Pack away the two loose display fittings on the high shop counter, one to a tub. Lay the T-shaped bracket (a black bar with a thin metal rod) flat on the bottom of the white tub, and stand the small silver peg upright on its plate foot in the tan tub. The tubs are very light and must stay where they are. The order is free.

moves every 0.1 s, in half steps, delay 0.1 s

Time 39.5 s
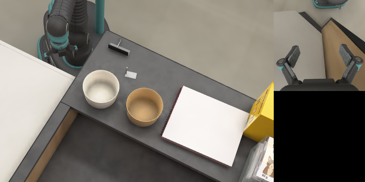C564 R454890467500600500594500533096e462867556

hold
R500494500
R500482500e500484500
R500468500e500466500
R500454500e500456500
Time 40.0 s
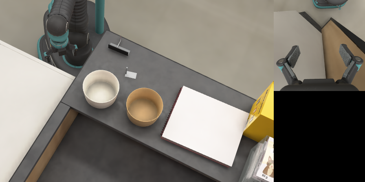C564 R454886467500600500594500533096e462864556

R500448500e499456498
R500452500e499456498
R500456500e500458500
R500458500e500458500
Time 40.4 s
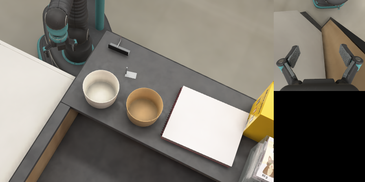C564 R454875467500600500594500533096e462855555

R500458500e500458500
R500460500e500458500
R500468500e501458504
R500484500e502472506
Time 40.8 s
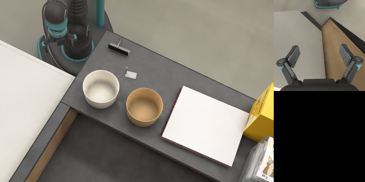C564 R454867467500600500594500533096e462846556

hold
hold
hold
hold
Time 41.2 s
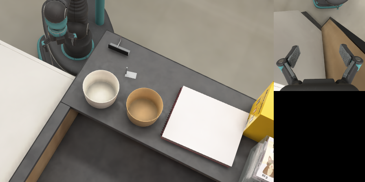C564 R454867467500600500594500533096e462844556

R506486498496512499500
R514474496491524496500
R521460494487536491500
R527450491484548488500
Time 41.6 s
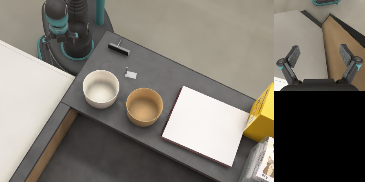C564 R457861466504600493599497513096e462844557

R533442491485558481500
R539436490486562477500
R542436487488564472500
R546438486492566469500
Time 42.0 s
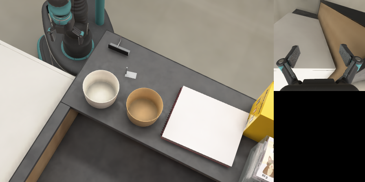C564 R464849464513597481595483474096e462844556

R548444485497566466500
R552448484503564464500
R556452483509564463500
R557454483513564463500
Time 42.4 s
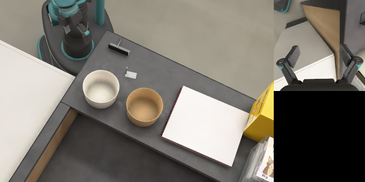C564 R475837461525593473565463434096e461844552

R559456482517562462500
R561458480519560464500
R563458479523558463500
R563460479525558462500
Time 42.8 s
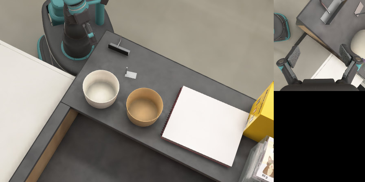C564 R488828457536589472519464409096e461844542

R563462479530556463500
R561462480532554465500
R555468481532546471500
R546472486527538476500
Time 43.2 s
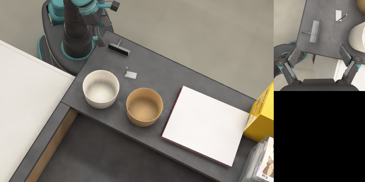C564 R501820453547585476476486404096e463845528

R534480487520528482500
R523486492513520486500
R512494497508510492500
hold
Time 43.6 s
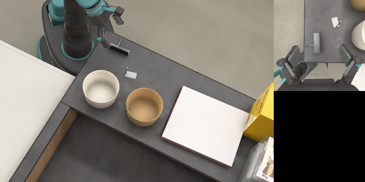C564 R507817452551583477460500408096e465846522

hold
hold
R505512495498500501460
R512528491498500499460
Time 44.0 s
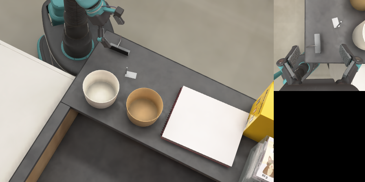C564 R507818451551583477460500408096e465846523

R520542491499500498460
R524550489499500498500
R522550488498500499460
R514544492498500499460
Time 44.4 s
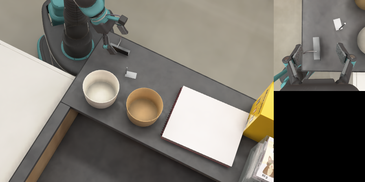C564 R512828449553582477460500408064e464844532

R509532496499500498464
R504522499
hold
R500504500
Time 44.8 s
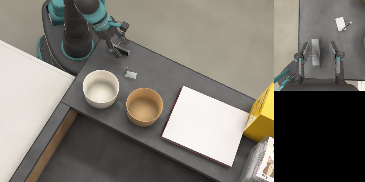C564 R513833448553581477460500408035e463844536

hold
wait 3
R500498500500500500471
hold
R500500500
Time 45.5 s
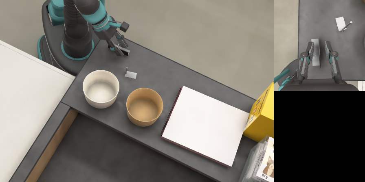C564 R513833448553581477460500408029e463844536

hold
hold
hold
hold
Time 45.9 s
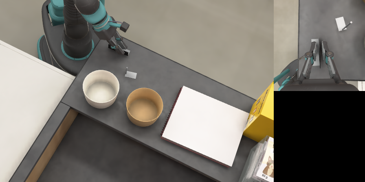C564 R513833448553581477460500408001e463844536

hold
R497492495500502500500
R494480487500508500500
R489466474500516500500
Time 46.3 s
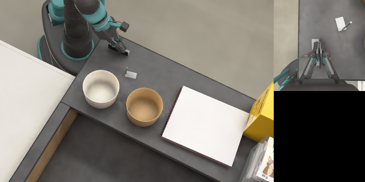C564 R512831447553581476458500409001e463844534

R483456459497524497500
R478452448494528493500
R476450442493528489500
R475454438490528486500
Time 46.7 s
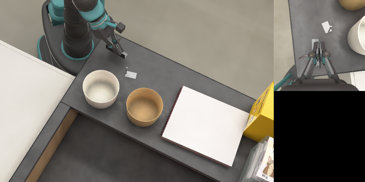C564 R509823439550579466444500417001e465846523

R474458434488530485500
R473458437486530487500
R474462434487530489500
R472466435487530489500
